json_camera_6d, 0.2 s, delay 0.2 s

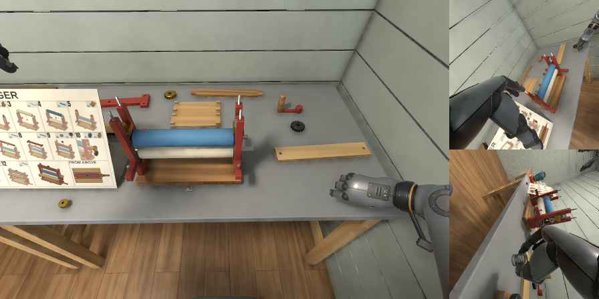R 320 113 588, 0 8 100, -98 -22 2, 9, tips 17 28 123, 25 63 125, 6 45 63, -13 42 57. L -350 -88 275, 1 63 78, -57 64 -52, 96, tips 17 13 122, 29 -106 123, 6 -107 125, -18 -107 121. Base. Head 0 50. Camera 601, 0 -64 -77
{"right": {"position": [0.320, 0.113, 0.588], "rotation": [-0.218, 0.973, -0.081, -0.976, -0.217, 0.018], "gripper": 0.009, "thumb": [0.017, 0.028, 0.123], "index": [0.025, 0.063, 0.125], "middle": [0.006, 0.045, 0.063], "ring": [-0.013, 0.042, 0.057]}, "left": {"position": [-0.350, -0.088, 0.275], "rotation": [0.822, 0.439, -0.364, -0.570, 0.640, -0.516], "gripper": 0.096, "thumb": [0.017, 0.013, 0.122], "index": [0.029, -0.106, 0.123], "middle": [0.006, -0.107, 0.125], "ring": [-0.018, -0.107, 0.121]}, "base": [0.000, 0.000, 0.000], "head": [-0.002, 0.881]}

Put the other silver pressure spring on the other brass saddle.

{"right": {"position": [0.318, 0.101, 0.585], "rotation": [-0.190, 0.976, -0.104, -0.982, -0.189, 0.015], "gripper": 0.000, "thumb": [0.019, 0.038, 0.120], "index": [0.024, 0.054, 0.122], "middle": [0.006, 0.045, 0.063], "ring": [-0.013, 0.042, 0.057]}, "left": {"position": [-0.350, -0.088, 0.275], "rotation": [0.822, 0.439, -0.363, -0.570, 0.640, -0.515], "gripper": 0.096, "thumb": [0.017, 0.013, 0.122], "index": [0.029, -0.106, 0.123], "middle": [0.006, -0.107, 0.125], "ring": [-0.018, -0.107, 0.121]}, "base": [0.000, 0.000, 0.000], "head": [-0.001, 0.881]}
